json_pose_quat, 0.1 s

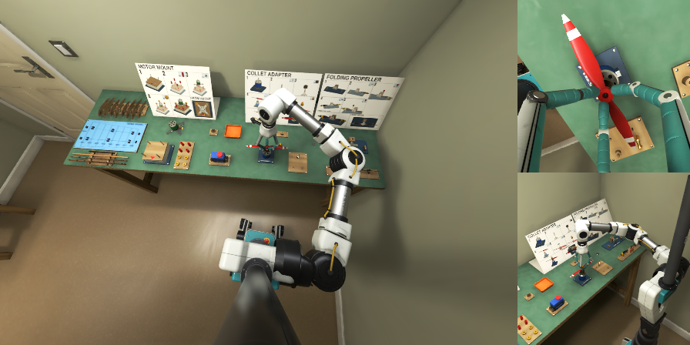R 564 46 119, 0 0 -100, 63 -77 0, 17, tips 0 -13 199, 15 9 200, -12 7 200. Base. Camera 97 6 943, 35 7 -93, 17 -98 0
{"arm": {"position": [0.564, 0.046, 0.119], "rotation": [0.000, -0.942, -0.337, 0.001], "gripper": 0.017, "thumb": [0.000, -0.013, 0.199], "index": [0.015, 0.009, 0.200], "middle": [-0.012, 0.007, 0.200]}, "base": [0.000, 0.000, 0.000]}

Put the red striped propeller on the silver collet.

{"arm": {"position": [0.564, 0.045, 0.104], "rotation": [0.000, -0.942, -0.337, 0.000], "gripper": 0.002, "thumb": [0.000, -0.008, 0.198], "index": [0.005, 0.004, 0.196], "middle": [-0.003, 0.004, 0.197]}}
